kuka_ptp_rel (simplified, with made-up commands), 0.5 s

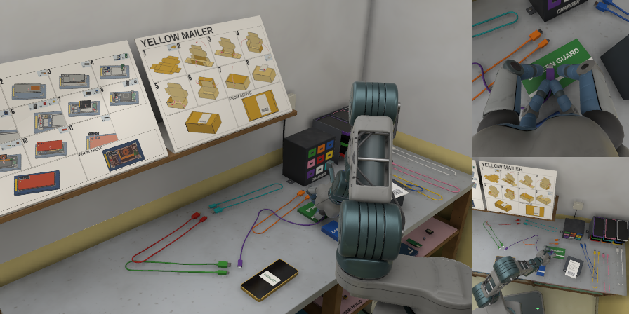R joints -17 84 35 131 -13 -28 116, 459 -346 30, 44 -54 -72, -87 -6 -49, 22, tips 0 -30 158, 30 0 157, 0 11 157, -10 0 157. Torso joints 578. Base. Camera 37 814 854, 48 -74 -47, -85 -53 -1

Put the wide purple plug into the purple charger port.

PTP_REL {A1 0.36, A2 0.12, A3 -4.07, A4 0.71, A5 -0.39, A6 3.27, A7 -0.20}
GRIP(7.1)
SET_middle({middle_x 1.0, middle_y 2.3, middle_z 1.5})
SET_ring({ring_x -2.2, ring_y -1.0, ring_z 0.6})
